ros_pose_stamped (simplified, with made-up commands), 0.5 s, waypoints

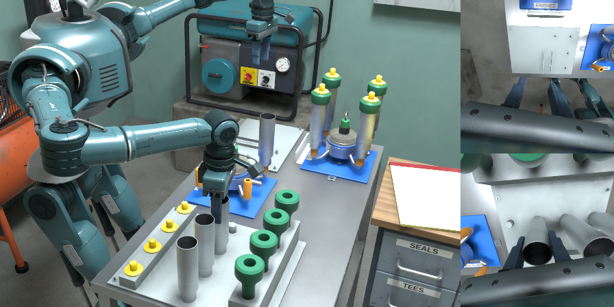R 472 -312 113, 0 1 -100, -5 -100 -1, 41. L 479 271 272, 1 -1 -100, -40 -92 0, 42. Base. Camera 650 -1209 783, -15 86 -49, 98 18 2
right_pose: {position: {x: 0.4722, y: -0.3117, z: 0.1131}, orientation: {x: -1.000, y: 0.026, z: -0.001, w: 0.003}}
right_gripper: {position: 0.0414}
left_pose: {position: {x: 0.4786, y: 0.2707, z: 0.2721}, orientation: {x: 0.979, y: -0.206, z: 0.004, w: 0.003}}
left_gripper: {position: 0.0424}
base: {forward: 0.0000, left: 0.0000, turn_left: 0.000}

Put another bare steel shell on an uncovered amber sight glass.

right_pose: {position: {x: 0.4721, y: -0.3108, z: 0.1333}, orientation: {x: -1.000, y: 0.023, z: -0.001, w: 0.003}}
right_gripper: {position: 0.0312}
